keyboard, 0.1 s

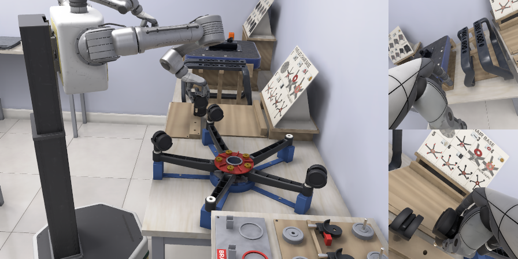R 49 694 1650, 14 99 0, 99 -14 -2, 28, tips 14 22 134, 17 84 135, 7 47 71, -11 44 63. L -225 528 2114, 0 100 0, -92 0 -39, 53, tips 11 -4 134, 17 -98 136, 7 -47 80, -11 -44 71. Base. Camera 1620, 2 46 89, 100 -4 0

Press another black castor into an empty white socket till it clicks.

R> a1 r22 x15 middle 0 1 -1
